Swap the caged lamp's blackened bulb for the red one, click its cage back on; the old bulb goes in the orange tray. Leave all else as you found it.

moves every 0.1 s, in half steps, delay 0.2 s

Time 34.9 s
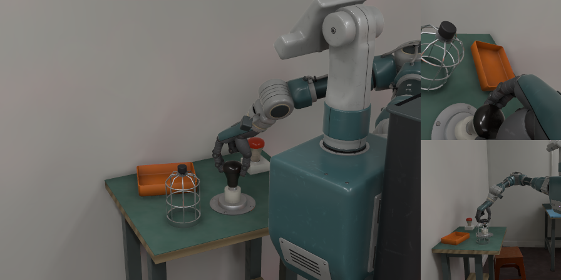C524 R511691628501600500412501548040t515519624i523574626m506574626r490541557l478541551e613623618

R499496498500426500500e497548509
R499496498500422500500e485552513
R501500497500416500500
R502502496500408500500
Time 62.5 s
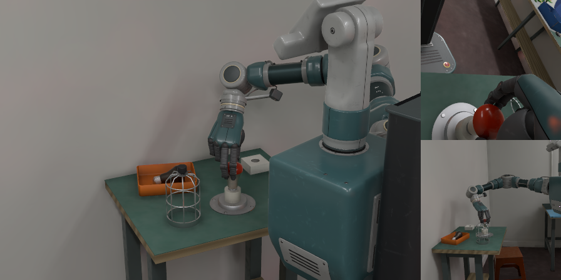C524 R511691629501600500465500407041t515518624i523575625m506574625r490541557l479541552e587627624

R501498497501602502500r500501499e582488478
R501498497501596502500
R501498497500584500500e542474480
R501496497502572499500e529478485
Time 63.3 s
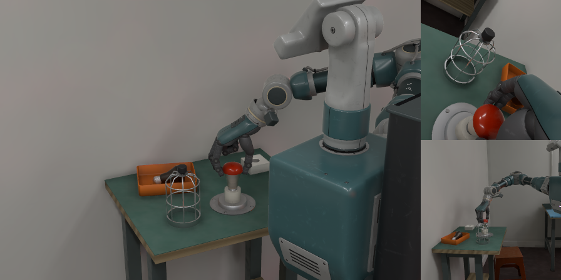C524 R511691629501600500400501503041t515518624i524574625m507575625r490542556l478541551e613622617

R499498496502574499500e490532510
R501496497502586499500t503514498r500501499e470528516
R499496498500596500500
R499498498500604500500
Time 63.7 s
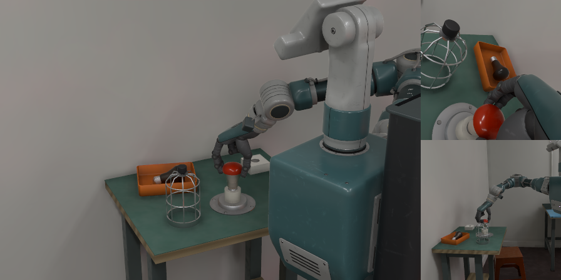C524 R511691628500600500418500558041t514518624i524574625m507575625r490542556l478541551e614627618

R499498498502608499500e402486524
R499498498501608497500e392482519
R501498497499610498500e390478510
R501498497499610498500
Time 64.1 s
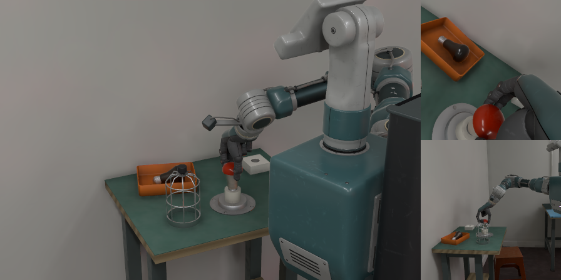C524 R511691629499600500480500598041t515518624i524574625m506574625r490543556l478541551e599628623

R501498497501610497500e400478496
R499498496499608496500e405452485
R499498496499602498500e419450481
R501496497499584498500e441464482
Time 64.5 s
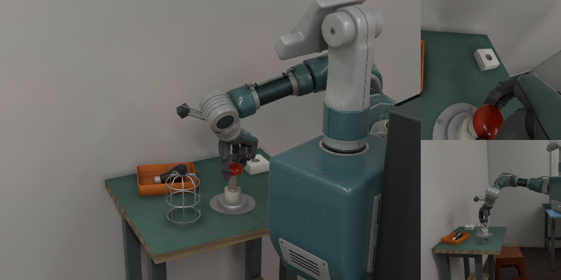C524 R511692629499600500556500583041t515518624i524574625m506574625r490543556l478541551e578624624

R501496497499558498500
R501496497499528498500
hold
hold
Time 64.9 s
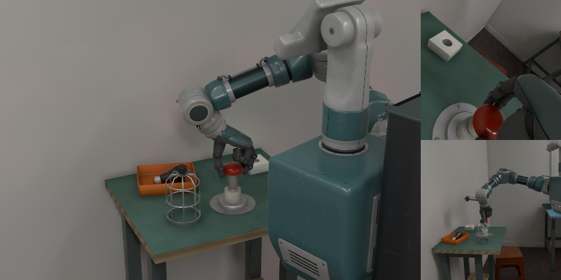C524 R511692629500600500590500544041t515518624i524574625m506574625r490543556l478541551e565617621

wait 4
Rt502509499i499496500m500496499
R499496498500498500500t500501500i500499500m500499500
R499496498500494500500t500499500i500501500m500501500
R501496497500488500500t500499500i500501500m500502500
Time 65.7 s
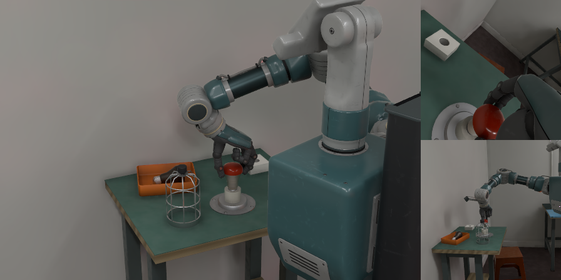C524 R511692629500600500590500543042t516518625i524575625m506574625r490543556l478541551e565617621

R501496497500472500500t500498500i500502500m500502500e512488499
R501498497500452500500t500498500i500503500m500503500
R501498497501426502500t499493500i500507500m500507500r500498502l500499501
R501500497501408502500i500507500m500507500r500499503l500499503e556486503
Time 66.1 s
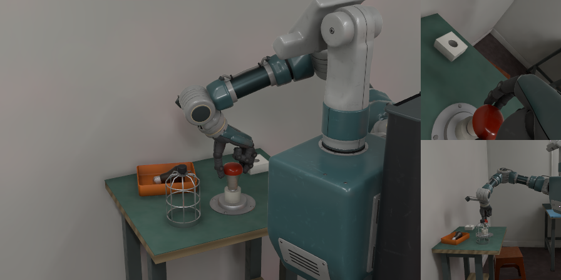C524 R511691629500600500583500556046t516515625i524577626m506577626r490543556l478541551e566616621

R501498497500400500500r500498507l501497504
R499498498500400500500t500499500l501499505
R499498498500398500500
R501498497500398500500r500500502l500500503
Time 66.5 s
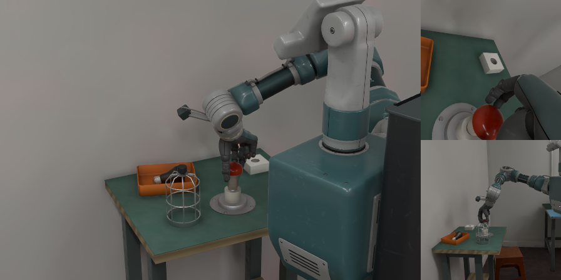C524 R511691629500600500538500592059t515509625i524583626m506584626r490541559l478540554e577613621

R501498497500398500500r500500502
R501500497501400502500r500500502l500500502
R501500497501404502500r500500502
R502500499500410500500r500500502
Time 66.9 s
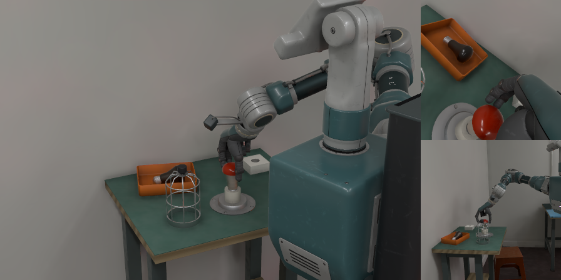C524 R511691629501600499465501594059t515510625i524584626m506584626r490540564l478539558e598617621

R500498500500418500500
R500498500498424501500
R500500500498428501500
R500500500501430502500e510526500
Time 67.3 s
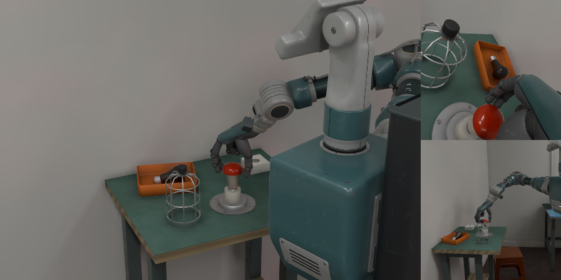C524 R511691628501600500411501546059t515510625i524584626m506584626r490540566l478539559e613622618

R499498498501430502500e502542506
R502500499500428500500t500501500i499498500m500497500e492552510
R502500499500420500500t500504500i499496500m500496500e476548514
R501500497500408500500
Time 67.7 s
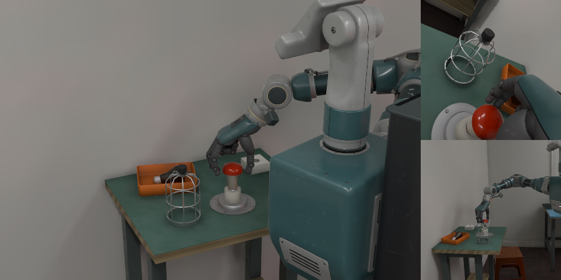C524 R511691629500600500400500496059t515510625i524584626m506584626r490540566l478539559e615628618

R498498497500400500500
R497498495500400500500t500503499i500498499m500497499r500500499
R499500496500412500500t500500499i500499500m500499500r499500500
R501500497500430500500t499500500r499500500
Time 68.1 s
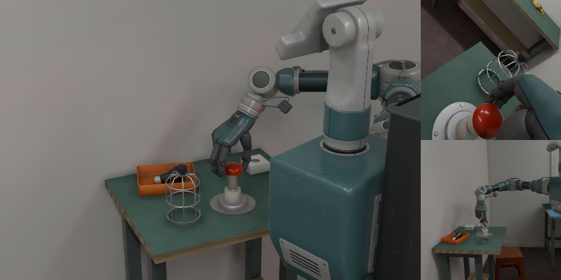C524 R511691629500600500424500435052t515513625i523580626m506580626r490540566l478539559e606635622

R501498497500458500500m500501500r500500501
hold
hold
hold
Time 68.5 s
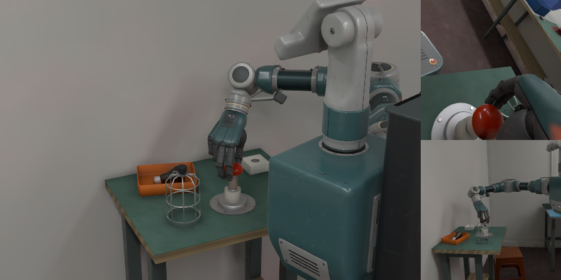C524 R511691629500600499459499409051t515513625i523579626m506579625r490540566l478539559e593637624

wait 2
R501500497
R501502497
hold
R499500498
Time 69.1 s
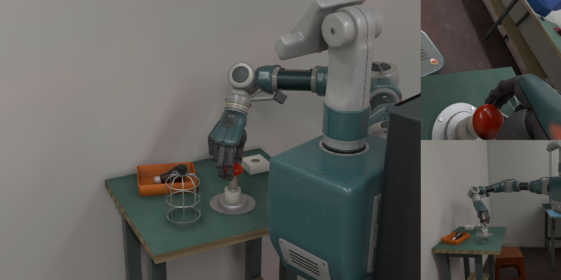C524 R511691629500600500458500409051t515514625i523579626m506580625r490540567l478539559e593637624

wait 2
Rt500505500i500495500m500496500
Rm500495500
Rt500505500i500495500
Rt500505500i501500500m500495500
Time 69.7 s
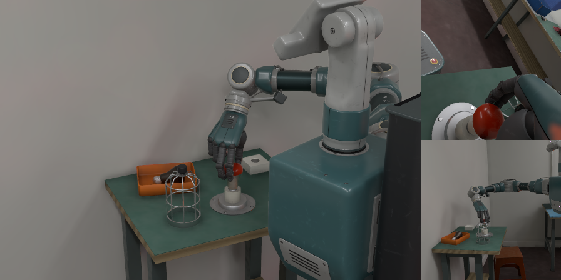C524 R511691629500600500458500409050t515514625i523579626m506579625r490540567l478539559e593637624

Rt501506499i500497499m500498499r500500499
Rt501513498i499493499m500495499r500500497l501500498
Rt502520495i499489498m500491497
Ri499489498r500500497l501500497
R501498497500510500500t501520495i499488498m500489497r500500497e511494498
R499496496500534500500r500500497l501500498e533494495
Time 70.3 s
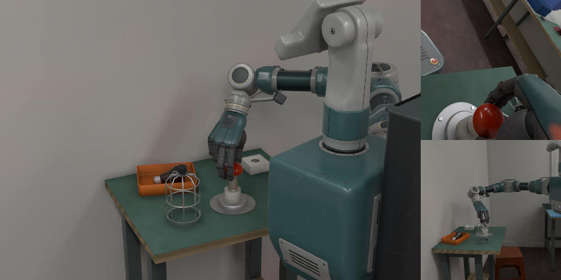C524 R511692629500600500458500409041t515519624i524575625m506575625r490540564l479539558e593637624

R499496496503560501500t502520496r500500497l500500498
R501496497503582501500m499491498r500500497l500500498
R501496497500592500500e571486480
R501498497500594500500r500501497l500501498
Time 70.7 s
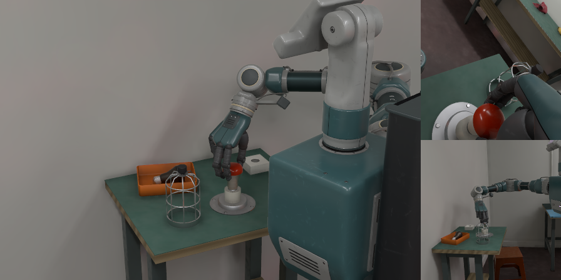C524 R511692629500600500438500421040t514519624i524574625m507574625r490540561l479539555e599636623

R501498497501590502500
R501496497501584502500
R501496497500578500500r499501498l500501499
R498498497500576500500
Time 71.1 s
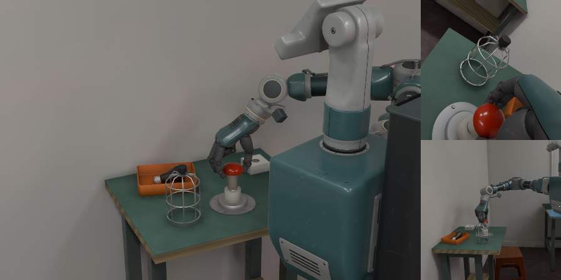C524 R511692629500600500403500477040t514519624i524574625m506574625r490541558l479540553e613634619

R499498496500578500500
R499496496500580500500r500502499l500501499
R499498498500584500500
R499498498502590499500
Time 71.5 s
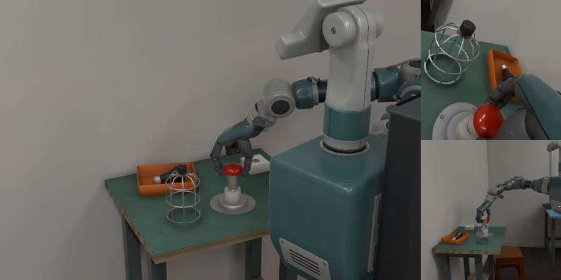C524 R511692628500600500408500539040t514519624i524574625m506574625r490542556l478541552e616632618

R498496497502596499500
R498496497500596500500e421486523
R499496498500590500500
R502496499501580497500t506521495m500490497
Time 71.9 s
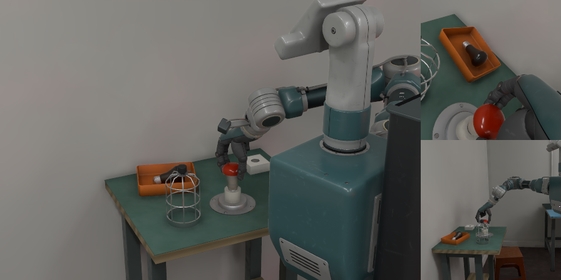C524 R511692628500600500451500587040t513519624i524574625m506574625r490543556l478542551e607632621

R502496499501570497500
R502496499501558497500t509521496e441496506
R502496499499548498500
R503496498499538498500t516521496i497491498
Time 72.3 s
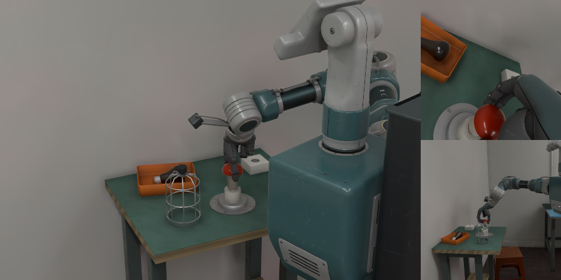C524 R511692628499600500503500600039t507520624i525573625m507575625r490543556l478542551e591631624

R503496498500524500500t520521496m498488497
hold
hold
Rt515516498i497493499m499492498
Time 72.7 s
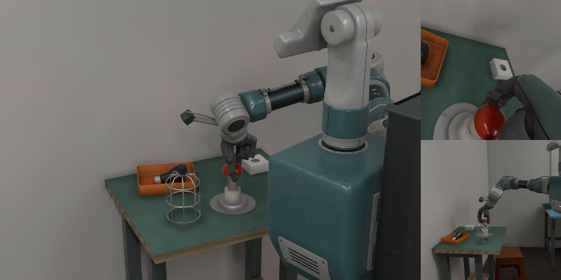C524 R511692629500600500523500597038t504521623i526572625m507575625r490543556l478542551e585631625

Rt506505500i499498500m500497500
Rt500499500i500501500m500501500
Rt500499500i500501500m500501500
R501496497t500498500i500502500m500502500
Rt501498500i500502500m500503500
Rt503495500i499505500m500505500r500499501l500499501
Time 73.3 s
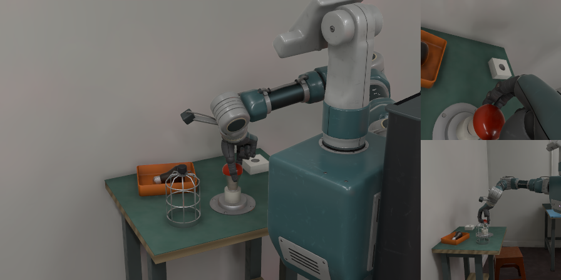C524 R511692629500600500524500597041t503519623i526574626m507576626r490543556l478542551e585631625

Rt508496501i498505500m500503500r500499502l500500503
Rt509498501i498503500m499500500r500498506l500499504
Rt507500501r500499504l501498506
R501496497t504498501i499502500m499501500r500499507
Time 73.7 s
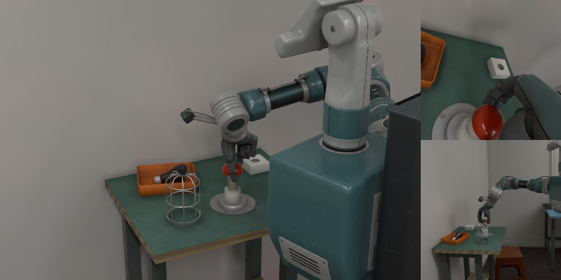C524 R511692629500600500525500597049t507514624i525578626m507580626r490542557l478542552e584630625

R501480497t502497500i499503500m500504500r500499505l501499502
R501458497t502504500i500497500m500497500l501499503
R498434497t501507499m500496499e504468495
R493420493500496500500t501502500i500498500m500498500r500500501e502448492
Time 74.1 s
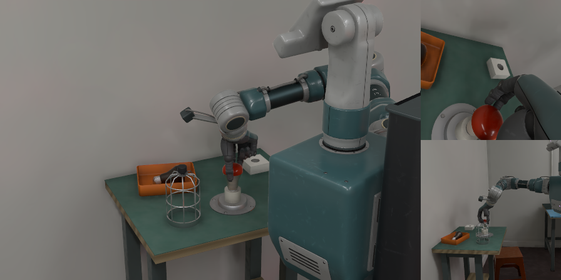C524 R511691629500600500525500597052t513513625i524580626m506580626r490541563l478540557e584630625

R471420479499492498500t500503500i500498500m500498500e478426486
R446430464499490498500t500500501m500499500e451424482
R423458451502490499500t500501500e424446482
R410486443500490500500e406460477
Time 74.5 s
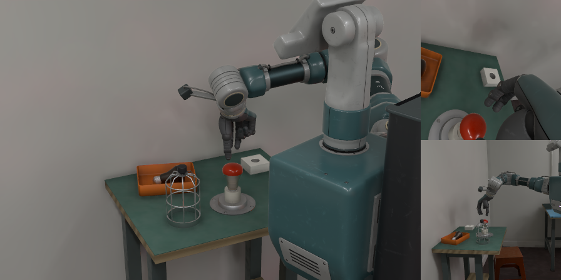C524 R510677628500600500524500597046t515517624i524578626m506578625r490540566l479539560e583619623

R407500443500490500500e404470474
R415502447501492502500e413486475
R440510459501494502500e437502483
R465518473500496500500
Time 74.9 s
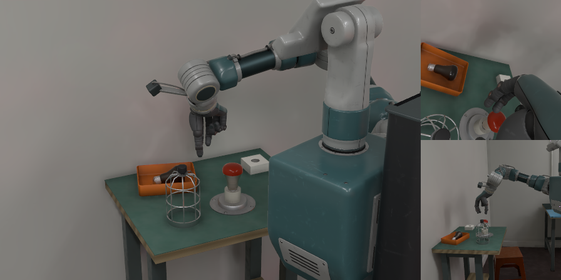C524 R493670618501600500516500599043t515518624i524576626m506576625r490540566l479539560e564609618

R485514489
hold
hold
hold
